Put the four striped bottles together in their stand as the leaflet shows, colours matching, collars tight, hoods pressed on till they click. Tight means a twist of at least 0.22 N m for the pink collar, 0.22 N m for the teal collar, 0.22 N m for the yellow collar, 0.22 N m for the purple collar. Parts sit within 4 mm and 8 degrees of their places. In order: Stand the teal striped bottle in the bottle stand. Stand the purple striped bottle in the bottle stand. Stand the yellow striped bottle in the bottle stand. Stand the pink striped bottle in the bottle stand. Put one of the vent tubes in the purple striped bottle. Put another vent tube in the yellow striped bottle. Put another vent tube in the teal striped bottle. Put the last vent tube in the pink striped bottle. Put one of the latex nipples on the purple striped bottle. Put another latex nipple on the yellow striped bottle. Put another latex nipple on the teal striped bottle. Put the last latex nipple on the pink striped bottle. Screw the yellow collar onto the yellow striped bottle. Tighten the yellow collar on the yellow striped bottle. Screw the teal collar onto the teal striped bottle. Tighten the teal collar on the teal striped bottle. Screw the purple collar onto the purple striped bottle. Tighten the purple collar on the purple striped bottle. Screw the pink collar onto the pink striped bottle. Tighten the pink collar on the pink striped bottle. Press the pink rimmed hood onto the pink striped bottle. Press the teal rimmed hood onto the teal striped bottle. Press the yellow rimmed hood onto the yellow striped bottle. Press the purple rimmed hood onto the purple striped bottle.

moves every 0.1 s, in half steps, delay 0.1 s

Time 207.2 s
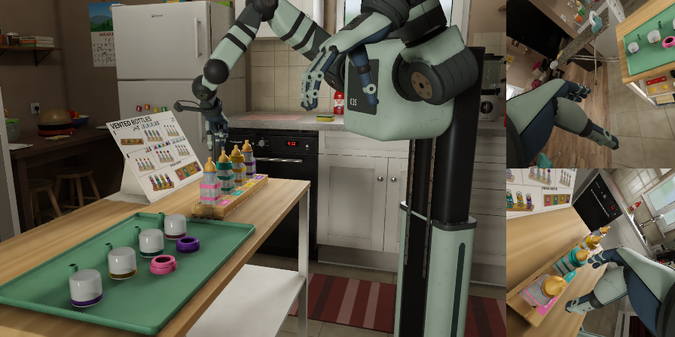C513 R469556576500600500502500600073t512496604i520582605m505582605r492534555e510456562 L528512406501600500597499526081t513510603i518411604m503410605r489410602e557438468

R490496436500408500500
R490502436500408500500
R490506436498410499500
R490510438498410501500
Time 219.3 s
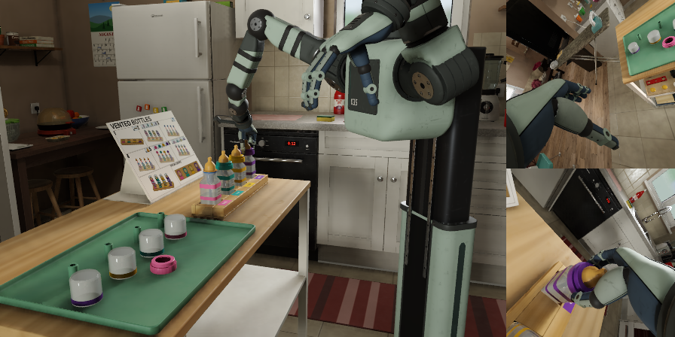C513 R491576656500600500554500584050t512509604i521573605m505572605r492536546e505472609 L529512406500600500597499526081t513510603i518411604m503410605r489410602e557438468

R499504502500612500500
R499504502500612500500i498489499
R499504502500614500500
R499504502499608502500
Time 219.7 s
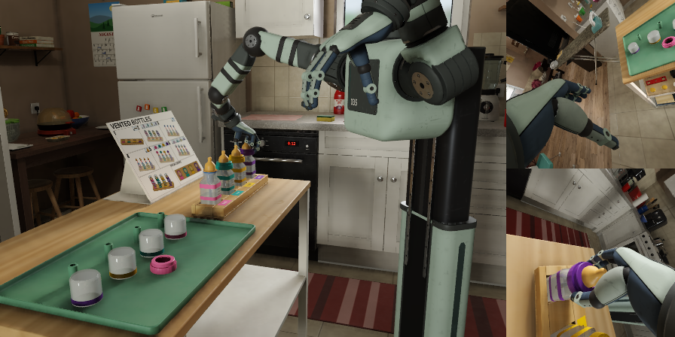C513 R491576657501600500598499518050t512510604i520573605m505572605r492536546e503487615 L529511407500600500597499526081t513510603i518411604m503410605r489410602e557438468

R499504502499586502500
R499502502499560502500
R500502500499530502500
hold
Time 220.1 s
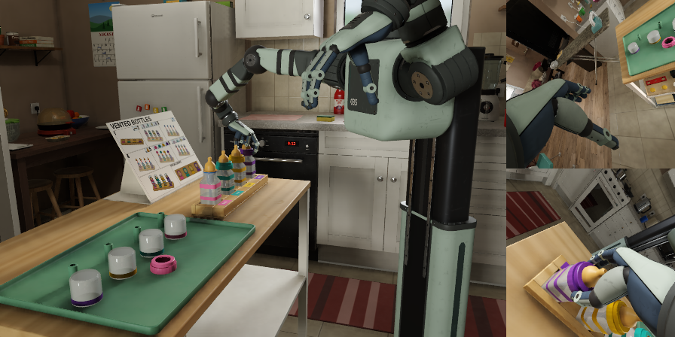C513 R491576657500600500593500463050t513510604i520573605m504573605r492536546e504495620 L529511407500600500597499526081t513510603i518411604m503410605r489410602e557438468

hold
Rt502520497i499489500
R499502502500502500500t501509499i500495500m500495499
Rt499500500i500501500m500500501
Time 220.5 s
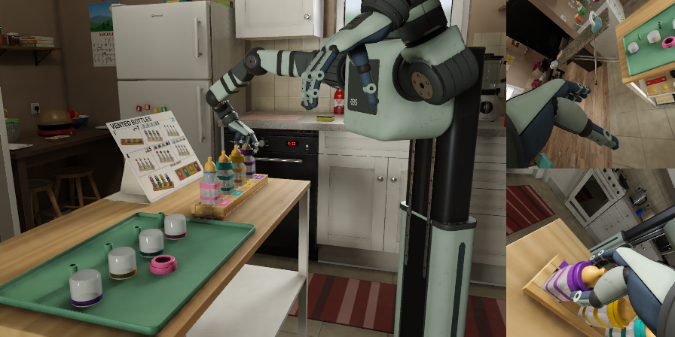C513 R491576657500600500592500461051t513510604i520574605m504573605r492536546e504496620 L529511407501600500597499526081t513510603i518411604m503410605r489410602e557438468

R500502500502500501500t500499500m500501500
Rt500499500
Rt500499500i499500500m500500499
Rt500498500i500501500m500501500
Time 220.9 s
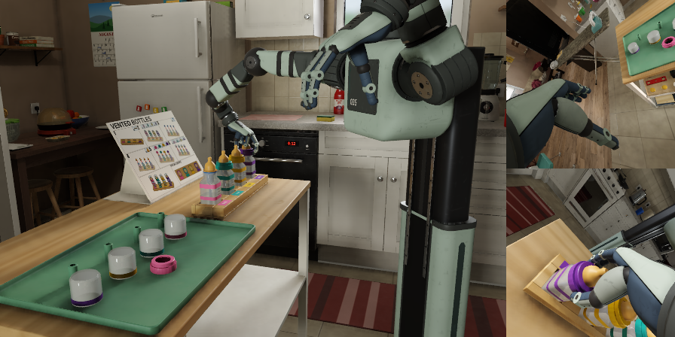C513 R491577657501600500592499461055t513508604i520576605m504575605r492536546e504496620 L528511407501600500597499526081t513510603i518411604m503410605r489410602e557438468

R502500499499494502500t500494500i500505500m500505500r500499501
R502498499499472502500t500490500i500509500m501510500r500499504
R502498499500446500500t500490500i500508500r500499504
R503496497500418500500t500494500i500504500r500499504
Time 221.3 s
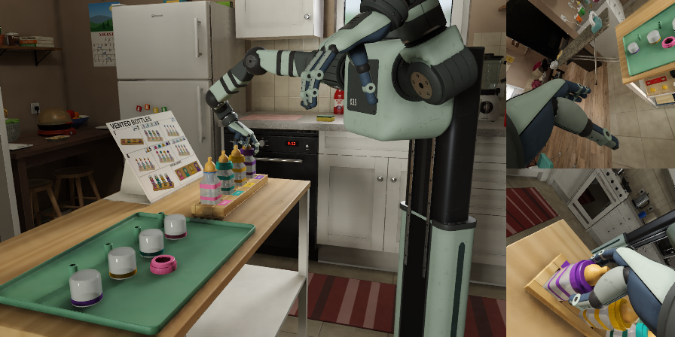C513 R491577657500600500598500481072t513499604i520584605m505584605r492535550e503492618 L528511407501600500597499526081t513510603i518411604m503410605r489410602e557438468

R503496497500398500500i500499500m500501500r500499505
R503496497500390500500i500497500m500498500e502428467
R504498499500390500500i500497500m500497500r500499503
R504498501502390501500
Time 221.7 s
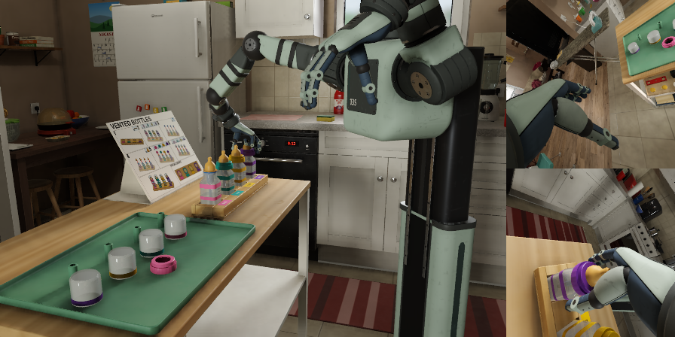C513 R491577657500600499588500547074t513497604i520583605m505584605r492534554e504478612 L528511407501600500597499526081t513510603i518411604m503410605r489410602e557438468

R504498501501390502500
R502498499499390502500
R502498499500390500500
R502498501500390500500
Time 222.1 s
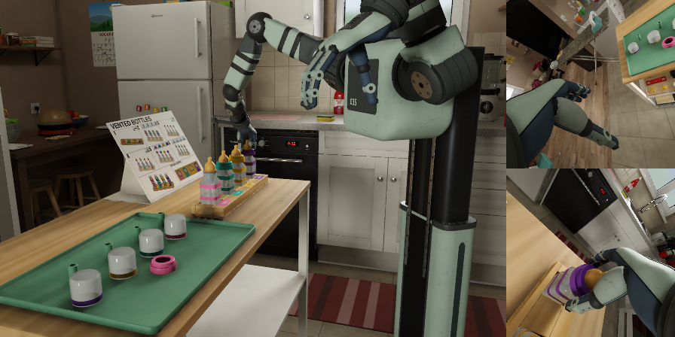C513 R491576657501600500516500599072t513497604i520582605m505582605r492534555e509467609 L528511407501600500597499526081t513510603i518411604m503410605r489410602e557438468

R502498501499390502500
R502498501499396502500
R504498501499402502500
R502498501499404502500
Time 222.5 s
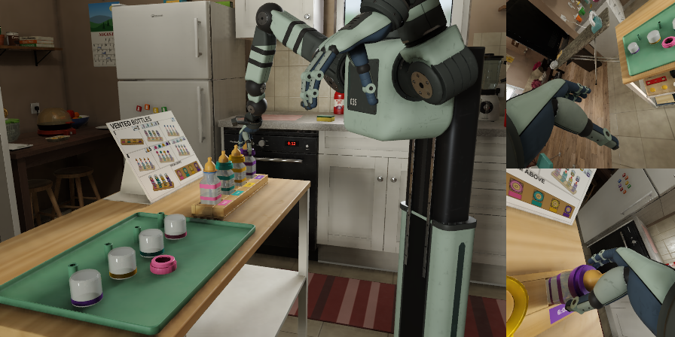C513 R491576657501600500451501587072t513497604i520581605m505582605r492534555e518462618 L529511407501600500597499526081t513510603i518411604m503410605r489410602e557438468

R502498501499404502500
R502498501499400502500
R502498501499392502500
R502498499499388502500
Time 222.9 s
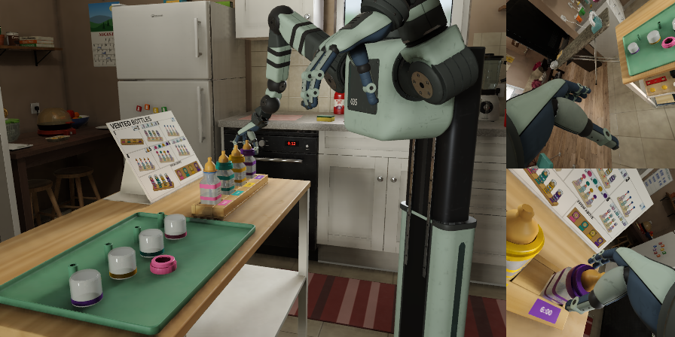C513 R491576657500600500403500524072t513497604i520581605m505582605r492534555e526467629 L529511407501600500597499526081t513510603i518411604m503410605r489410602e557438468

R504498499500386500500
R504498499500386500500
R504498499498386499500
R504498499498388499500
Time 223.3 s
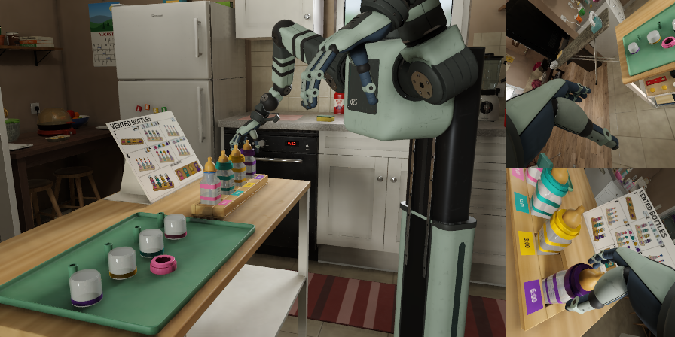C513 R491576657500600500417500444072t513497604i520581605m505582605r492534555e528479637 L528511407501600500597499526081t513510603i518411604m503410605r489410602e557438468

R504498499500388500500
R505500497500388500500
R506498502501390498500
R505496504501398498500
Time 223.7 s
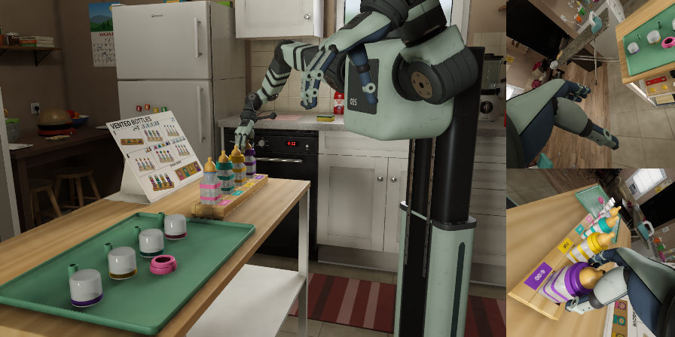C513 R491576657500600500485500401072t513497604i520581605m505582605r492534555e530495643 L528511407501600500597499526081t513510603i518411604m503410605r489410602e557438468

R504494501501414498500
R503494497498438499500
R501494496500468500500
R503496497500490500500
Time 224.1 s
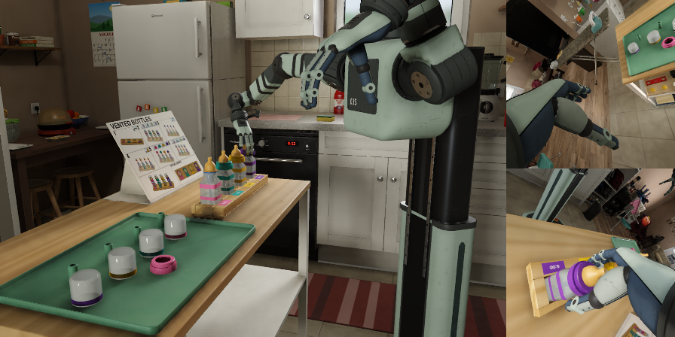C513 R491576657500600499530499405072t513497604i520581605m505582605r492534555e527499641 L528511407501600500597499526081t513510603i518411604m503410605r489410602e557438468

hold
hold
R503500497t500505500i500496500m500497500
R504500493500502500500t500507500i500494500m500495500
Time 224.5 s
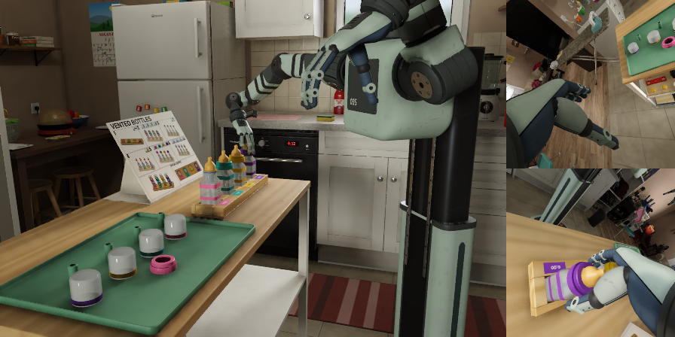C513 R491575657500600500532500405072t513497604i520581605m505582605r492534555e527499641 L529511407501600500597499526081t513510603i518411604m503410605r489410602e557438468

Ri500494500m500495500
Rt500506500i500494500m500495500
Rt500506500i500494500m500495500
Rt500506500i500494500m500495500
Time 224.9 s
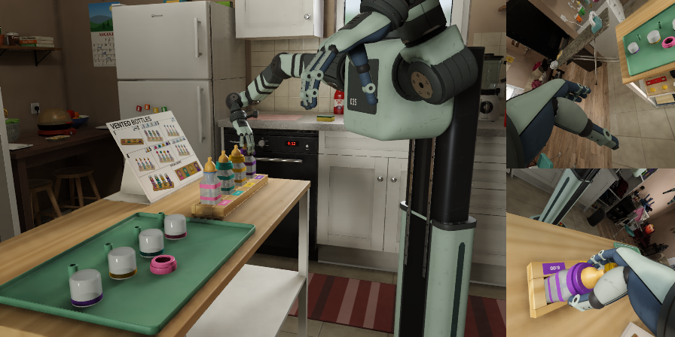C513 R492576656500600500531500405057t513505604i520573605m505576605r492534555e527499641 L528511407501600500597499526081t513510603i518411604m503410605r489410602e557438468

Rt500501500i500499500m500495500
Rm500495500
Rt500504500i500498500m500499500
Rt500514499i500494500m500496499r500500499
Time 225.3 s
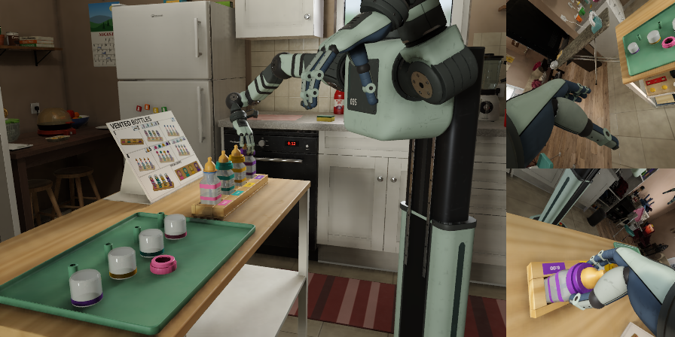C513 R492576656500600500531499405054t513506604i520572605m505571605r492534555e527499641 L528511407501600500597499526081t513510603i518411604m503410605r489410602e557438468

Rt501522498i499490500m500492499r500500497
R502498499502504501500t501524497i499488499m500490498
R503500497502526501500t502523497i499487499m500488498
R503502497500552500500i499486499r500500498e520486510
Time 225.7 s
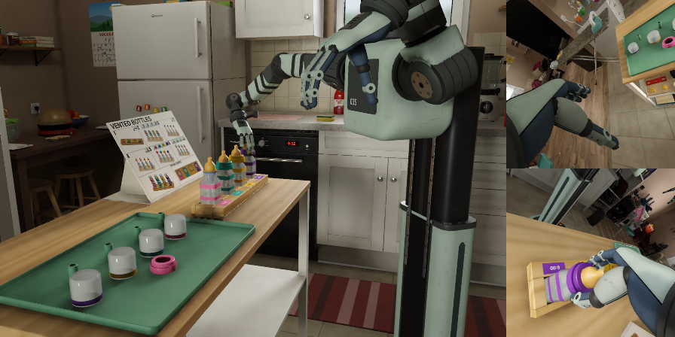C513 R491576656500600500524500403050t512509604i520571605m505571605r492534552e527498642 L528511407501600500597499526081t513510603i518411604m503410605r489410602e557438468

R503502497500578500500m500489498r500500498
R504502495500598500500r500500498
R502502494499606502500
R501500496499610502500t503524496i499489499r500500498e489428476
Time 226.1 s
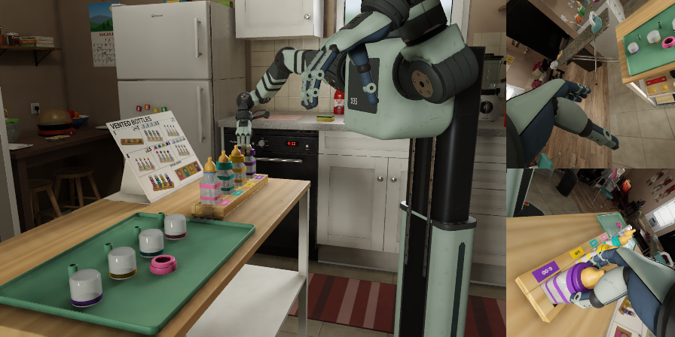C513 R491576656500600500460500408050t512507604i520570605m505570605r492534550e529489641 L529511407500600500597500526081t513510603i518411604m503410605r489410602e557438468

R502500499500610500500
R502500499500610500500
R502500501502610501500i498489499m500491499r500501499
R502500501502608501500
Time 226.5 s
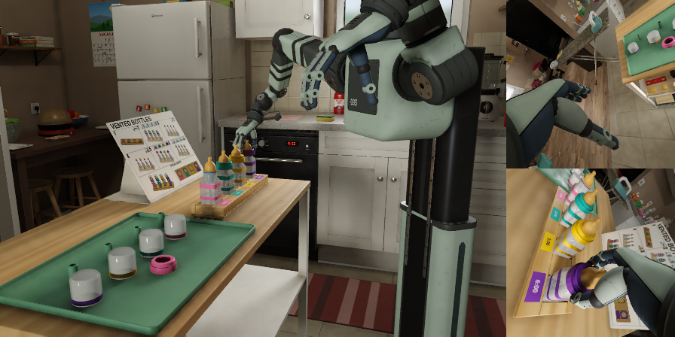C513 R492576656501600500410500456050t512508604i521570605m505570605r492534548e527475634 L528511407501600500596499526081t513510603i518411604m503410605r489410602e557439468

R502502499501608502500
R501502498500608500500e489452461
R501502498500606500500r499501499
R502502499502604501500
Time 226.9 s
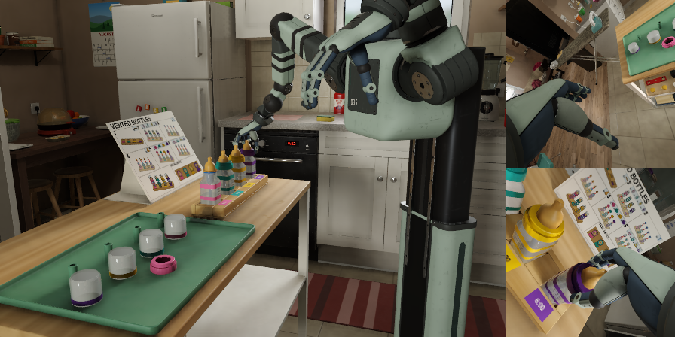C513 R492576657501600499405501532050t512508604i520571605m505571605r492535548e524465626 L529511407500600500597500526081t513510603i518411604m503410605r489410602e557438468

R502502499502600501500
R501502498501598498500
R501500498501598498500
R501500498502600499500
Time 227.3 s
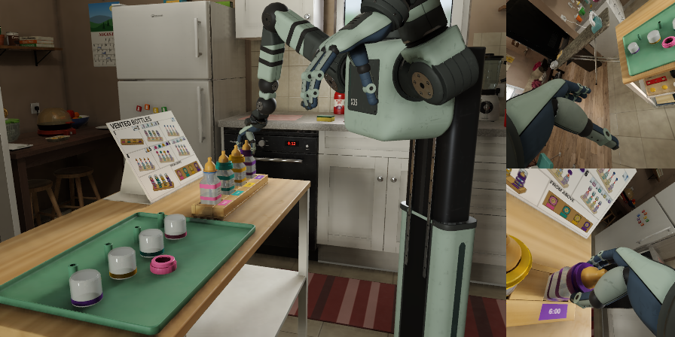C513 R492576656500600499450501587050t512508604i520571605m505571605r491536547e515463614 L528511407501600500597499526081t513510603i518411604m503410605r489410602e557438468

R501500498502604501500
R502500499502608501500
R502500501501610498500
R501500498501610498500
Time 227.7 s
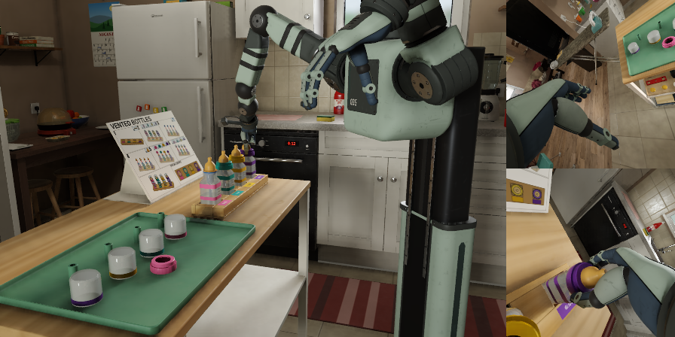C513 R492576657500600500533500594050t512508604i520571605m505571605r491536547e507468608 L528511407501600500597499526081t513510603i518411604m503410605r489410602e557438468

R501500498500608500500
R501500498500608500500
R501500498500602500500
R501500498500588500500
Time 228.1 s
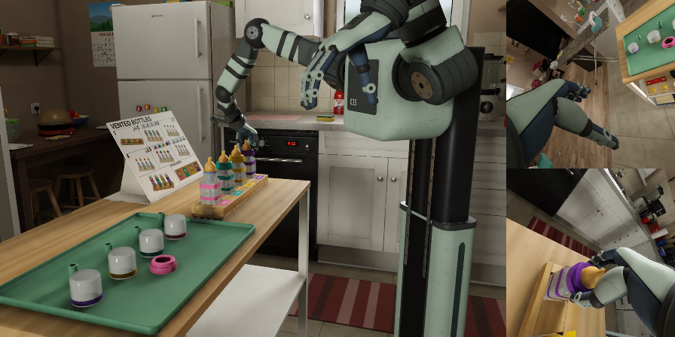C513 R492576657500600500590499544050t512508604i520571605m505571605r491536547e504479612 L528511407501600500597499526081t513510603i518411604m503410605r489410602e557438468

R502498499500570500500
R502498499499556502500t505523497i499487499m500489498r500501500
R501498498499542502500
R501498498499532502500t509523497m499488498
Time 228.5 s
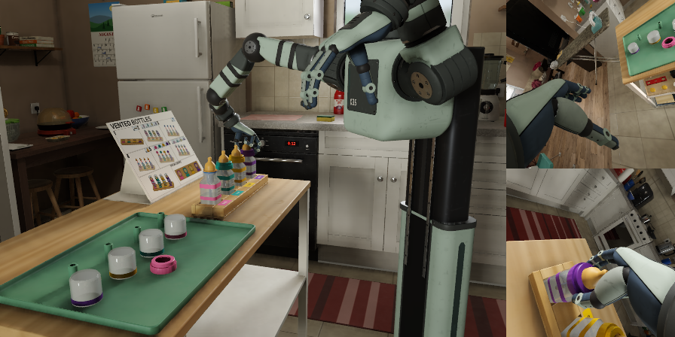C513 R492577657500600500600500505050t508509604i521571605m506572605r491536547e503487616 L528511407501600500597499526081t513510603i518411604m503410605r489410602e557438468

R501498496500524500500t511523497i497487499
R501498496500520500500
R501498498499514502500t514523497
R501498498499508502500
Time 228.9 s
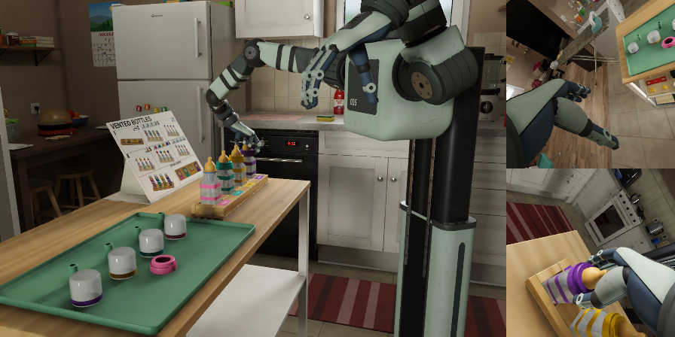C513 R492577657501600500599499490050t507509604i522571605m506572605r491536547e504489617 L528511407501600500597499526081t513510603i518411604m503410605r489410602e557438468

Rt515523496
hold
Rt516524496i496487499
R501498496t504512499i498494500m499493499
